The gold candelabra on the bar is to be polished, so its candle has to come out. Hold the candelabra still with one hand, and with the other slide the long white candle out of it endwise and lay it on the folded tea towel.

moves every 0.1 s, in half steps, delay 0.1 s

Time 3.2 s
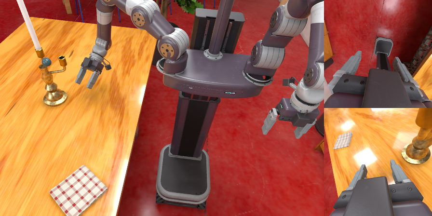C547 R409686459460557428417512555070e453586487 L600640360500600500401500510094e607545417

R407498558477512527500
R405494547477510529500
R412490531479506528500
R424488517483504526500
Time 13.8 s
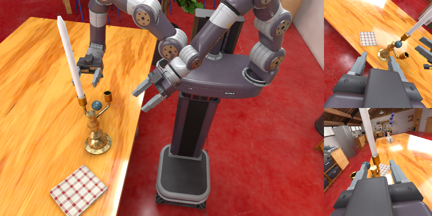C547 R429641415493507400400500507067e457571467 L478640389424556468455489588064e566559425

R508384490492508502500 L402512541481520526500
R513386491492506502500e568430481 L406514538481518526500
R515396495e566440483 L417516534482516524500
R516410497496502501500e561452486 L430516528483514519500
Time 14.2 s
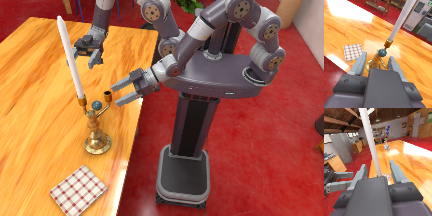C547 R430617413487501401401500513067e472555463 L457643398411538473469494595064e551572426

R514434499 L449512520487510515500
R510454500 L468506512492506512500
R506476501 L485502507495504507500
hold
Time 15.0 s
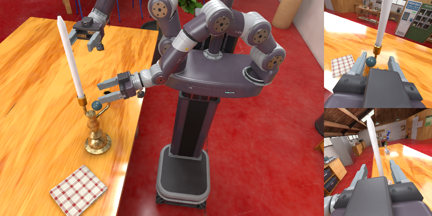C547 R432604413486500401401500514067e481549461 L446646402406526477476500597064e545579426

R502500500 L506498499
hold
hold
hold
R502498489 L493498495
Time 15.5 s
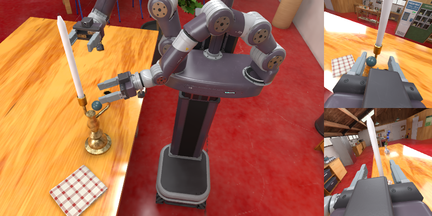C547 R432605413486500401401500514067e480549461 L446646402406526477476500597064e545579426

R502496477 L480502492
R499494462 L462506485
R496494448 L448510482
R496496446 L446512482
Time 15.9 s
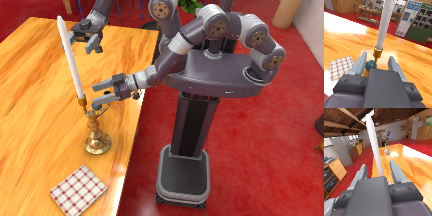C547 R431604405486500401401500514067e480549457 L438647400406526477476500597064e542585425

R497498452 L453512487
R499498464 L466508490
R502496477 L479504496
R504496491 L492502500
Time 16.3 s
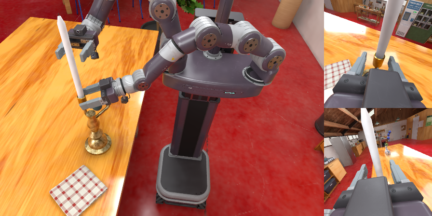C547 R430604397487500401401500513067e480549453 L429650397406526477476500597064e538593424

hold
R502498502
R502498502500500500460 L502498502500500500460
R502498500500500500460 L502498500500500500460
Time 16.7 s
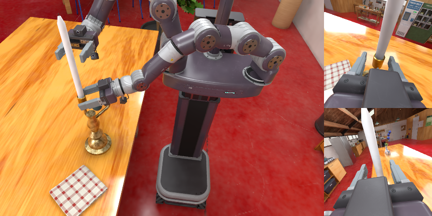C547 R430604397486500401401500514058e480549453 L429650397406526477476500597062e537594424

R502498500500500500460 L504498499500500500460
R502498500500500500472 L504498499500500500468
hold
R504498499
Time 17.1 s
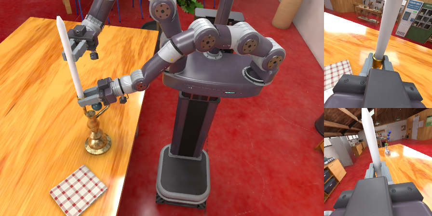C547 R430604397486500401401500514021e480549453 L429650397406526477476500597030e537594424

hold
R504496499 L504504499
R504492499 L504508499
R502490500 L504512499
R502488500 L504514499
hold
R504488501 L506514499
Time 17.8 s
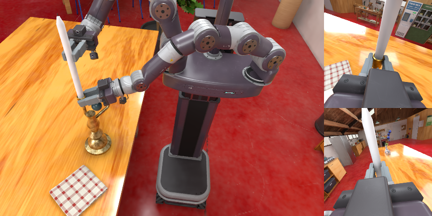C547 R430604396487501401401499513021e480549453 L428650397406525477476500597030e537594424

hold
hold
R487488505497500493500 L506516501
R479488506496500489500 L506516501
R524488499497502507500
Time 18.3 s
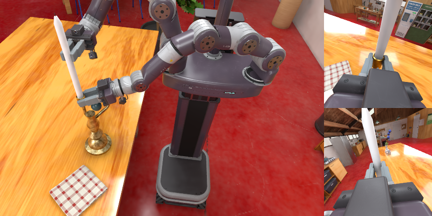C547 R428604397487501401401503513021e480549453 L428650397406525477476500597030e537594424

R566488495500502522500 L511518502
R511486502498500498500
R440492507495496472500 L504516501
R482492501495498495500
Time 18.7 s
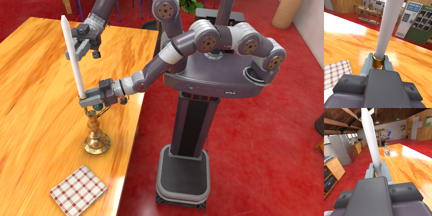C547 R428603397488502401401505512021e479549453 L429650397406526477476501597030e537595424

R556482495499502527500
R520480500497502507500 L511514504
R453482509493498475500
R491486504495498493500
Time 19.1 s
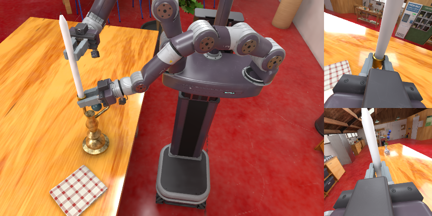C547 R430602396487503401401501513021e484547453 L428650397406525477476500597030e537595424

R554484496497502525500 L503518504
R515484501495502505500 L509520502
R449484508491498475500
R488486502493498495500
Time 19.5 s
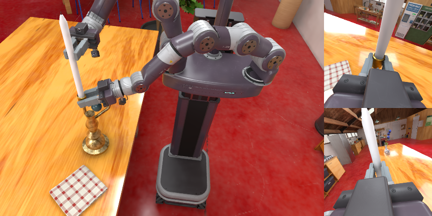C547 R428602397488503401401505512021e480549453 L429651397407528477476501597030e537594424

R556484495497504525500 L505520505
R516484501495502505500
R451484509493496473500 L515520503
R489486504493500495500
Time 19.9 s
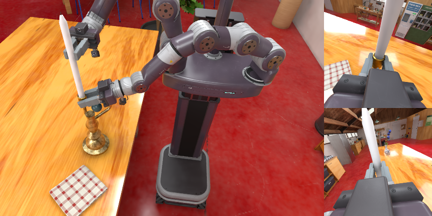C547 R428602397488503401401505512021e481549453 L429651397407528476476501597030e537594424

R554484496497504525500 L505522503
R516482499495502505500
R451484507491496473500
R488486502493498493500
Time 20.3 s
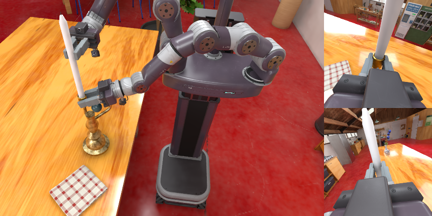C547 R428602397488503401401505512021e481549453 L429651397407529477476501597030e537594424

R554484496494504523500 L503522504
R516484501495502505500
R451486507493496473500 L515522503
R490486502495498495500
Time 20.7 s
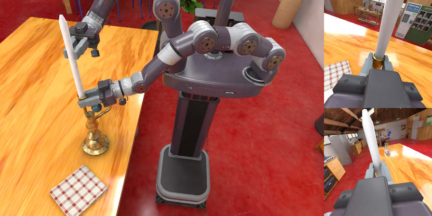C547 R428602397489502401401505512021e481549453 L429651397407529477476501597030e537595424

R556484495497504525500
R516484501495502505500
R451486507493496473500
R488488502495500495500
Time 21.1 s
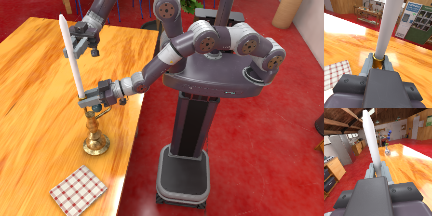C547 R428601397489502401401505511021e481549453 L429651397407529477476501597030e537595424

R554486496497504525500 L503520504
R518486501495502505500
R451486507493498473500
R488488502495500495500
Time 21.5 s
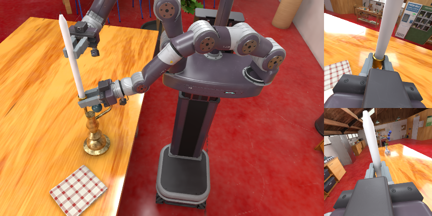C547 R428601397488502401401505512021e481549453 L429651397407528477476501597030e537595424

R554486496497504525500
R518486499497502505500
R451486507495496474500
R488488502495498495500
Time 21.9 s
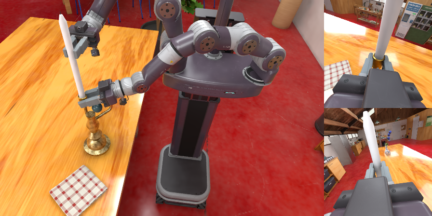C547 R428601397489502401401505511021e481549453 L429651397407528477476501597030e537595424

R556486495497504525500
R528486499496504509500
R466488504494498479500 L513520502
R464490505493498485500
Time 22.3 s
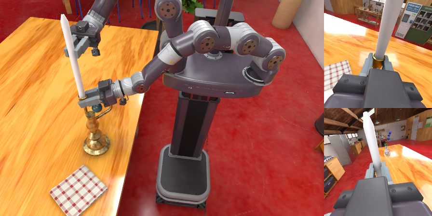C547 R430600396488502401401503512021e483548453 L429651397406526477476500597030e537595424

R500486502494502503500
R518488501496502509500
hold
R508488500
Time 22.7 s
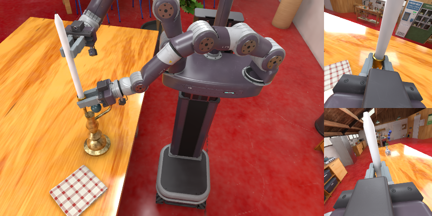C547 R430600396488501401401500512020e483548453 L428651397406525477476500597030e537595424

R504488501496502499500
hold
hold
R486488503495500493500
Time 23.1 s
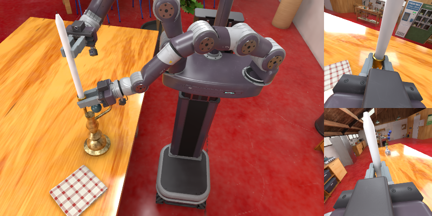C547 R430600396487501401401500513020e484548453 L428651397406525477476500597030e537595424

R478488504494500491500 L511522502
R522486500496502509500
R562486494498504523500
R508486500496500499500
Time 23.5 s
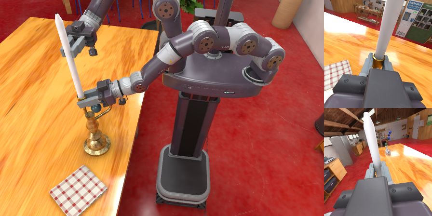C547 R433600396485501401401494515021e487547453 L428651397406524477476500597030e537595424

R438488508493496473500 L507526503
R482490503495498495500
R554488496498504523500 L505526503
R518488499497502505500
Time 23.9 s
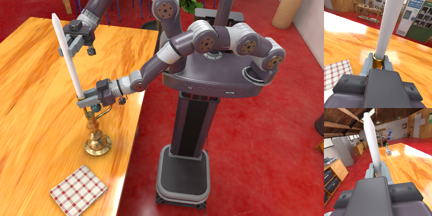C547 R432600396486501401401495514021e487547453 L427651397406525477476500597030e537595424

R450488505493498475500
R486490501495500495500 L502530502
R554488496498504523500
R516488499497502505500
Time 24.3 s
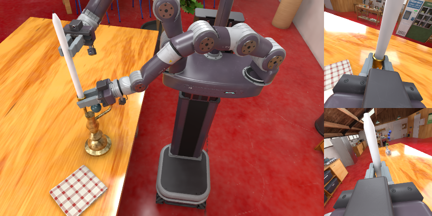C547 R432599396485501401401495514021e487547453 L428651397406525477476500597030e537595424

R448488506493496475500 L513526502
R486490503495498495500
R554488496498504523500
R518488499497502505500
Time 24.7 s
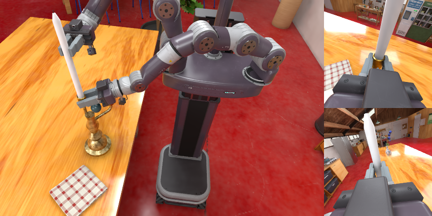C547 R430599397487501401401499513021e483548453 L427651397406525477476500597030e537595424

R448490506495498474500
R486492501495498495500
R554488496496504523500
R516488499497502505500
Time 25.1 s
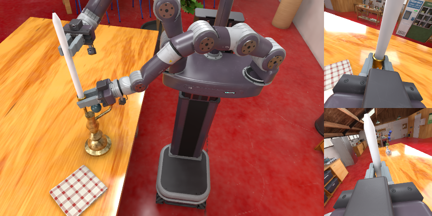C547 R432599396486500401401495514021e487547453 L428651397406525477476500597030e537595424

R448490506495498474500
R486492501495498495500
R554490496498504523500
R516490499497502505500
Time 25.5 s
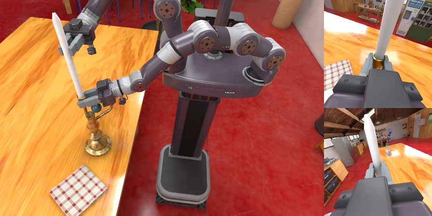C547 R432599396486500401401495514021e487547453 L428651397406525477476500597030e537595424

R446490506495496474500
R486492501495498495500
R554490494498504523500
R518490499497504505500
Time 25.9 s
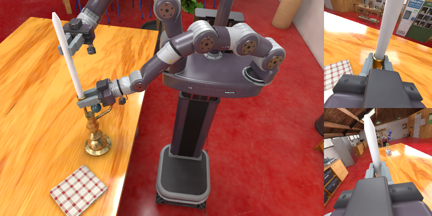C547 R432598396486501401401495514021e488547453 L428651397406525477476500597030e537595424

R448490506495498474500
R484492501497498494500
R552490496498504523500
R516490499497502505500 L513526502
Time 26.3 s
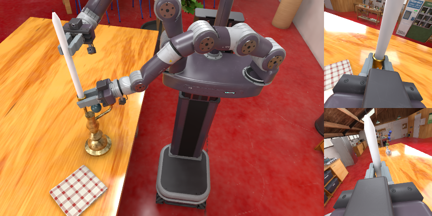C547 R430598397487501401401499513021e484548453 L428651397406525477476500597030e537595424

R448490506495498474500
R486492501495498495500
R554490494498504523500
R516490499497502505500 L511526502
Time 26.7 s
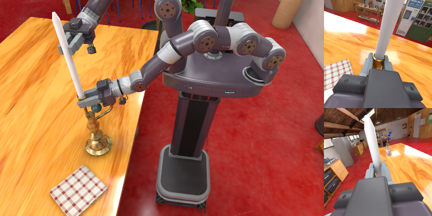C547 R432598396486501401401496514021e488547453 L428651397406525477476500597030e537595424

R446490506495498474500
R486492501495498495500
R554490494497504525500
R518490499497502505500
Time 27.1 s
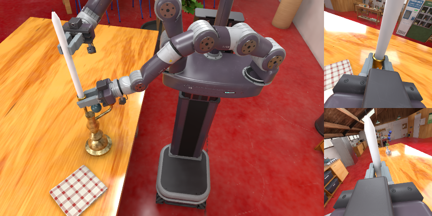C547 R430598397487501401401499513021e484548453 L428651397406525477476500597030e537595424

R446490506495496474500
R484492501497498494500
R554490494498504523500
R518490499497502505500
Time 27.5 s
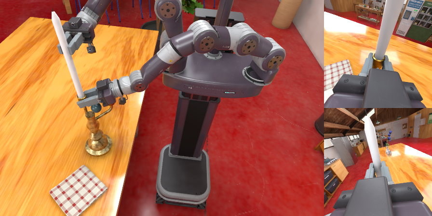C547 R432598396486501401401495514021e488547453 L428651397406525477476500597030e537595424

R446490506495498474500
R484492501495498495500
R554490494498504523500
R518490499497502505500
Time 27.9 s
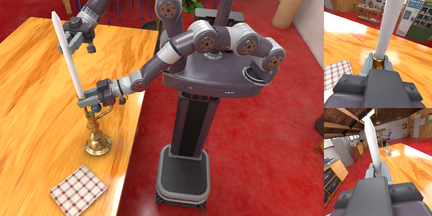C547 R432597396486501401401495514021e489546453 L428651397406525477476500597030e537595424

R446490506495496474500
R484492501495498495500
R554490494498504523500
R518490499497502505500
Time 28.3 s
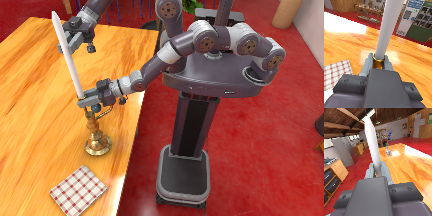C547 R432597396486501401401495514021e489546453 L428651397406525477476500597030e537595424

R446490506495498474500
R484492501497498494500
R554490494498504523500
R518490499497502505500
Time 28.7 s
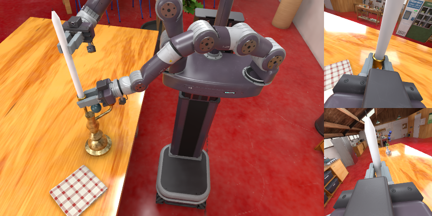C547 R432597396486501401401496514021e489546453 L428651397406525477476500597030e537595424

R446490506493498475500
R484492501495498495500
R554490494499504525500
R518492499499502504500
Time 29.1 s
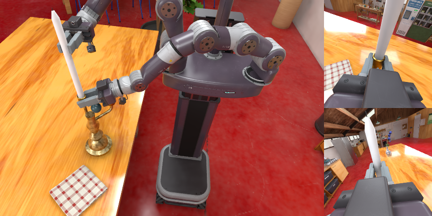C547 R430596397487500401401499513021e485548453 L428651397406527477476501597030e537595424

R444490505495498474500
R484492499497498494500
R554490494499504525500
R518492499497502505500
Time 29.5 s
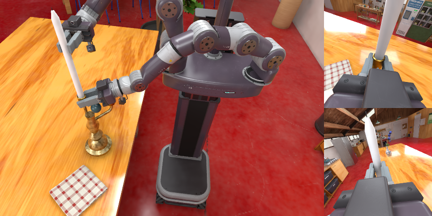C547 R430596397487501401401499513021e485548453 L428651397406527477476501597030e537595424

R444490505495498474500
R484492499497498494500
R556490493499504525500
R518492499497502505500
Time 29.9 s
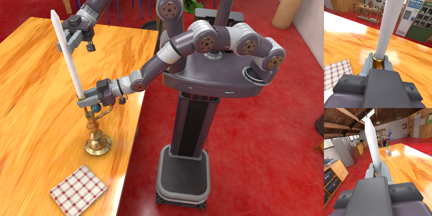C547 R430596397487501401401499513021e486548453 L428651397406527477476501597030e537595424

R442492505495498474500
R471496499498498490500
R540496494499504516500
R542494494499504515500
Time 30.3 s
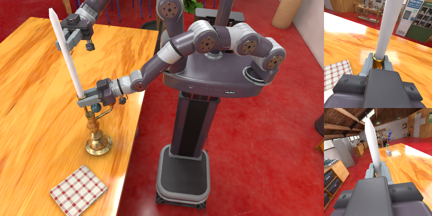C547 R429595397488500401401502512021e485548453 L428651397406526477476501597030e537595424

R497494496497500496500
R475494499498498490500
Re488492500
Re496492501
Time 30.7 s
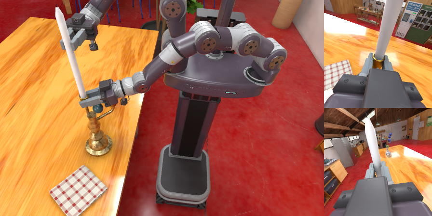C547 R430594397487499401401501513020e487547453 L429651397406525477476500597029e537596424

Re496490499
Re498492498
hold
hold
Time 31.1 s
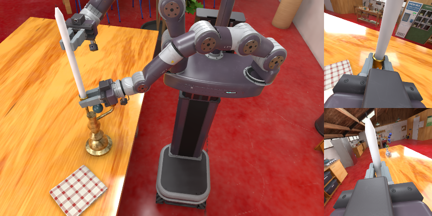C547 R431594397487499401401501513020e487547453 L429651397406524477476500597029e537596424

R496492499
R498484498
R498472498
R498464498
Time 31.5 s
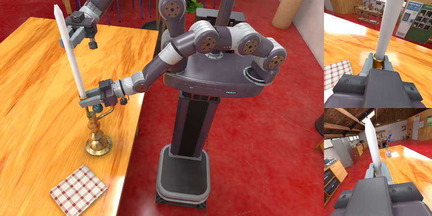C547 R431590397487500401401501513020e490546453 L429651397406525477476500597029e537596424

R497466496
R497472496
hold
R496496499
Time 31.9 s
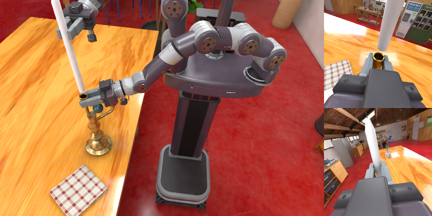C547 R431584397487500401401501513020e493544453 L429651397406524477476500597029e537596424

hold
R497500496
L498526500
L500514500
L502500500502500498515
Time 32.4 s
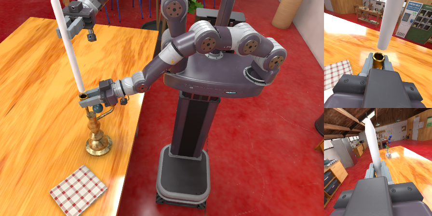C547 R431584397487500401401501513020e493544453 L429651397406525476476500597029e537595424

L502498500
hold
R509504502
R508504498500500502500 L508496500
